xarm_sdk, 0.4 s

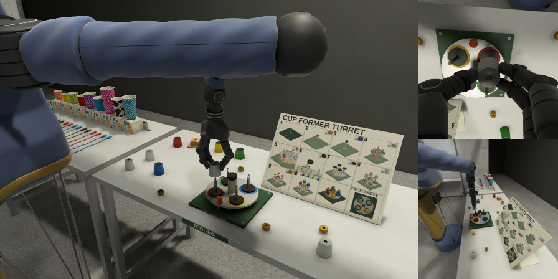R 570 -394 175, 0 0 -100, 0 100 0, 29, tips 0 -27 176, 15 25 178, -15 24 178. Base. Camera -248 -944 710, 75 53 -40, 57 -82 -2
arm.set_servo_cartesian([570.5, -394.3, 175.0, -179.9, 0.0, -180.0])
arm.set_gripper_position(164)
arm.move_thumb(0.0, -27.2, 176.1)
arm.move_index(15.2, 25.1, 178.0)
arm.move_middle(-15.2, 24.4, 178.1)
base.move(0.0, 0.0, 0.0)

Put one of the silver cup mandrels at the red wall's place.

arm.set_servo_cartesian([572.6, -394.1, 159.6, -180.4, -0.4, -180.0])
arm.set_gripper_position(82)
arm.move_thumb(0.0, -16.6, 172.4)
arm.move_index(15.2, 15.4, 175.1)
arm.move_middle(-15.2, 14.7, 175.1)
